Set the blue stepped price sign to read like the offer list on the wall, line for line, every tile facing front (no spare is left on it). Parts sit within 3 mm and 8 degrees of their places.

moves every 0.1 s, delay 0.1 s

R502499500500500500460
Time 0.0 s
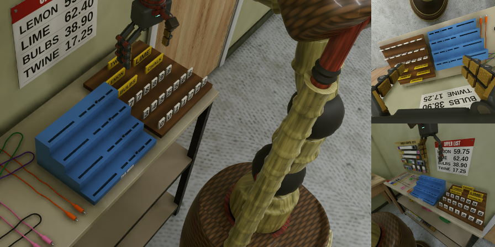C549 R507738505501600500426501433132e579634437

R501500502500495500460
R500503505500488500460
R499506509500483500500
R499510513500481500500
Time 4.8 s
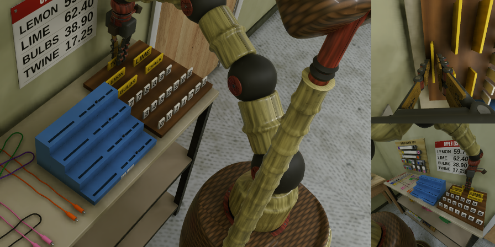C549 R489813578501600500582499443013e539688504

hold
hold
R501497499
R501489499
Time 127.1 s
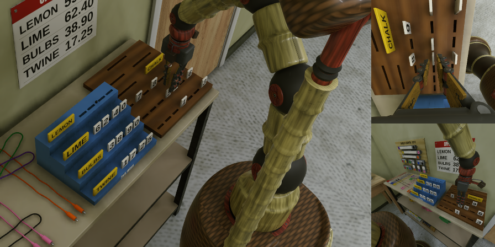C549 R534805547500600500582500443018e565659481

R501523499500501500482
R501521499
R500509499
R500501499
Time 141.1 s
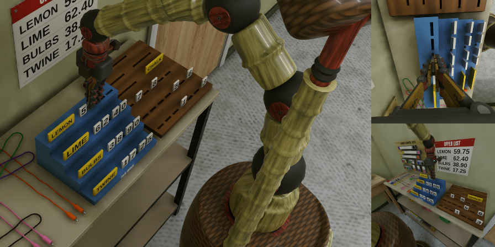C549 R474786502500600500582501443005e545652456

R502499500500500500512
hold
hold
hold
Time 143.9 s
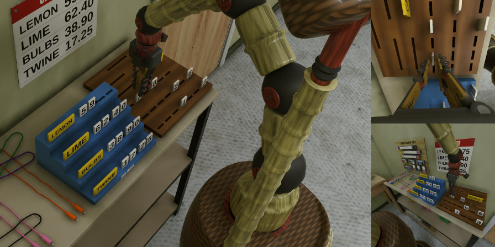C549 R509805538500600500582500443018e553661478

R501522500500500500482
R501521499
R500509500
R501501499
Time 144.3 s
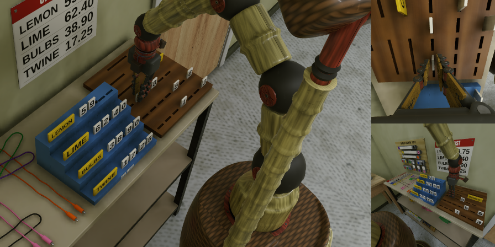C549 R509813539501600500582499443015e551665481

hold
hold
hold
hold
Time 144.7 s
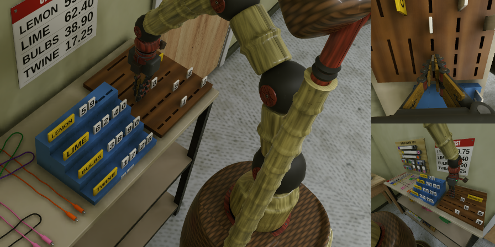C549 R509813538500600500582500443005e551665481

R501497500
R501489500
R500478499
R496465495
R491455491
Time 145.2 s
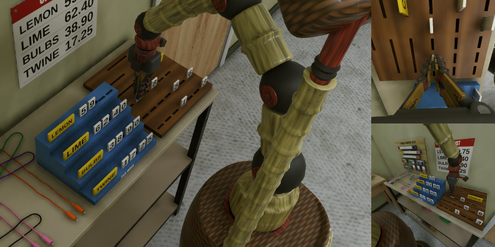C549 R509809538500600500582500443005e552663479

R485450486
R480449482
R476453478
R473459475
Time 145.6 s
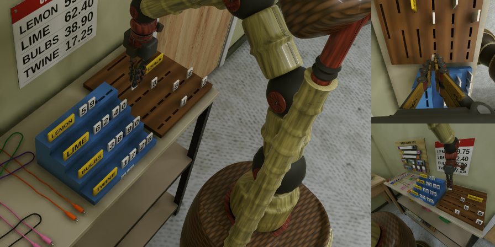C549 R503790533500600501582500443005e555654469

R470471471
R469481469
R470495468
R473503470
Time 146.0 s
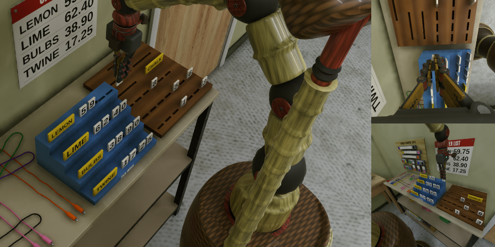C549 R491777522501600501582500442005e554649460

R479508476
R486507484
R495504492
R500500498
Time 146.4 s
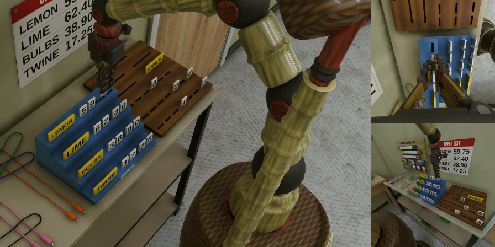C549 R481780512501600501582500443005e549650458

hold
hold
R501502500
R501506500500500501500
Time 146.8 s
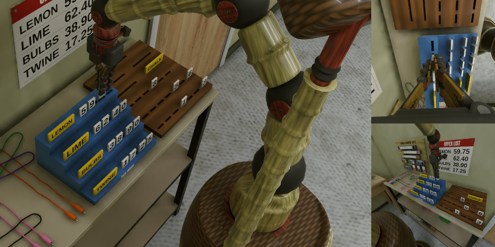C549 R481780511500600500582500443005e549650458

R502510500
R502511500
R502508499
R501504499
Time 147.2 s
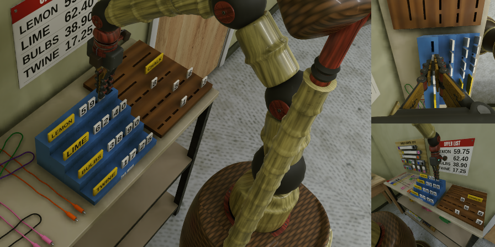C549 R480784511500600500582500443005e548652459

R502501500
R502500500
hold
hold
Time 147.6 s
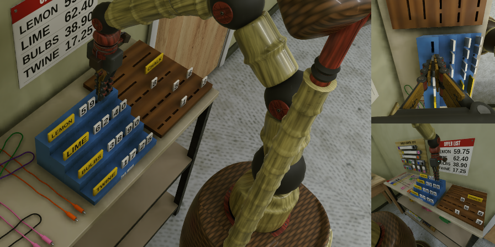C549 R480786511499600500582501443005e548652459

R502499500500500500512
hold
hold
hold
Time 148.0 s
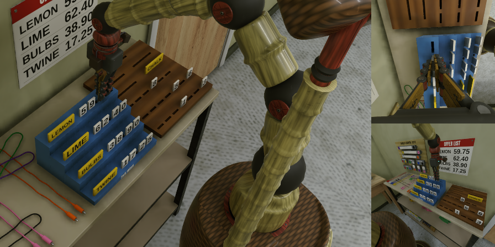C549 R480786511500600500582501443005e548652459

hold
hold
hold
hold
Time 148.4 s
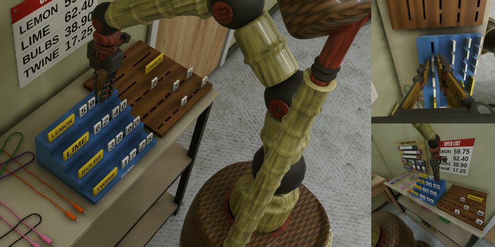C549 R481786511500600500582500442018e548652459

R501496499
R501487500
R503479502
R509480511
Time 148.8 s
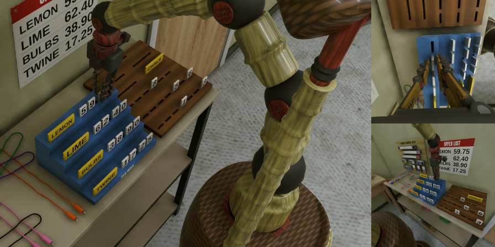C549 R480784511500600500582500443018e548652459

R517489520
R526499529
R533506534
R540512535
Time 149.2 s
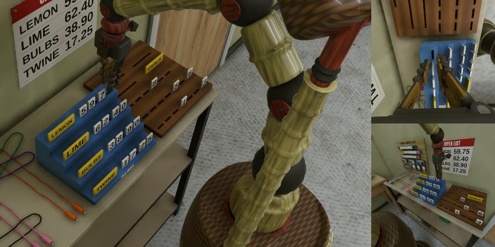C549 R486780518499600500582501442018e552650460

R544515533
R546517531
R546519530
R547521530
